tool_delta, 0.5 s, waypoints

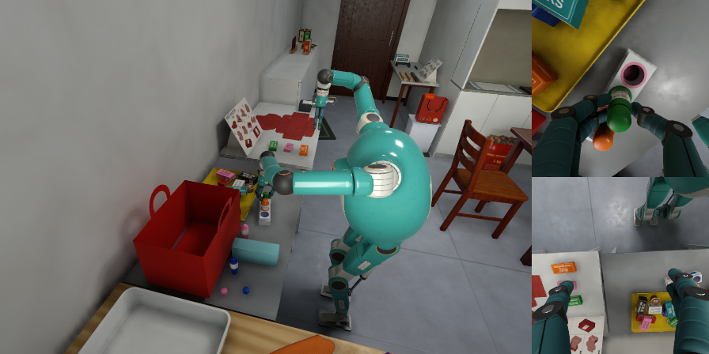R 298 595 1402, 0 100 0, -24 0 -97, 126, tips 0 -75 146, 12 74 147, -12 74 147. L 25 904 1129, -1 100 0, 90 0 45, 22, tips 0 20 145, 12 -19 146, -12 -18 146. Base. Camera 986, 2 57 82, 100 -3 0

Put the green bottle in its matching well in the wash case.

R500500500m500500500 L500500512500500500485t500485494i500512496m500512496 B500500500
